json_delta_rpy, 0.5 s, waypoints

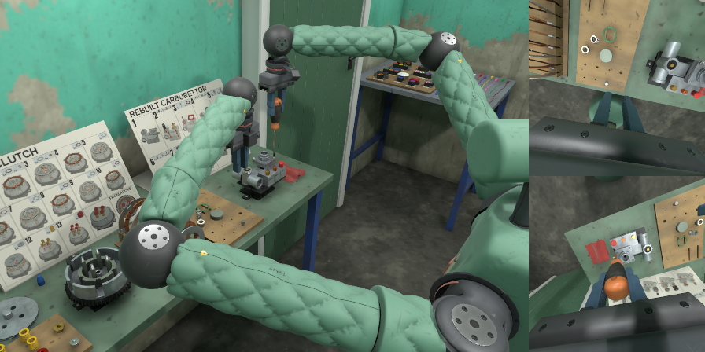R 777 -176 1114, 0 0 -100, 10 99 0, 31. L 732 44 1027, 0 0 -100, 0 -100 0, 21. Base. Camera 49 835 1626, 52 -68 -52, -79 -61 2

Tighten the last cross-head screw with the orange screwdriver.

{"right": {"position": {"x": 3.0, "y": 0.6, "z": -5.6}, "rotation": {"roll": -0.1, "pitch": 0.1, "yaw": -66.1}, "grip": 0.00}, "left": {"position": {"x": 0.3, "y": 0.3, "z": 0.1}}}
